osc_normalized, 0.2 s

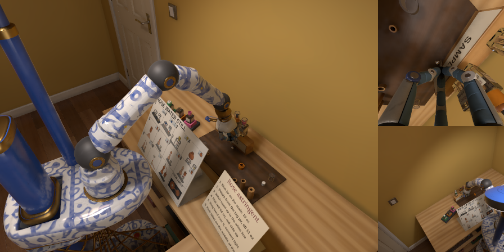R 628 154 88, 25 7 -97, 92 29 26, 7, tips 0 -9 146, 10 6 146, -12 7 146. Base. Camera 217 -645 978, 19 71 -68, 96 -29 -4

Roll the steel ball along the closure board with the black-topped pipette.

[0.026, -0.016, 0.000, 0.000, 0.000, 0.000, 1.00, 0.000, 0.000, 0.000, 0.000, 0.000, 0.000, 0.000, 0.000, 0.000, 0.000, 0.000, 0.000]
